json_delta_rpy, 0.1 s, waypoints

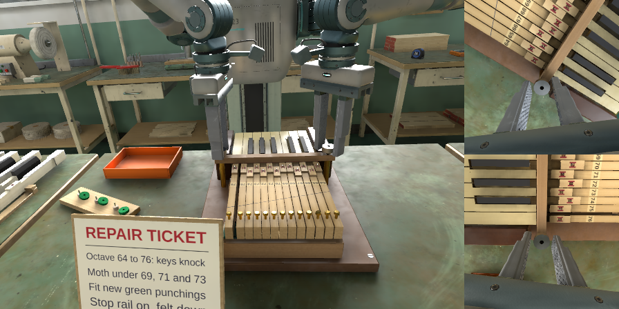R 609 -76 96, 0 0 -100, 99 -15 0, 35. L 613 153 96, 0 0 -100, -77 -64 0, 35. Camera 1178 0 372, -89 -8 -45, -6 100 -7

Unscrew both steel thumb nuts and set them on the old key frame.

{"right": {"position": {"x": -0.3, "y": -0.1, "z": 0.1}, "rotation": {"roll": 0.0, "pitch": 0.0, "yaw": 0.1}, "grip": 0.00}, "left": {"position": {"x": -0.2, "y": 0.1, "z": 0.1}, "rotation": {"roll": 0.0, "pitch": 0.0, "yaw": 0.1}, "grip": 0.00}}
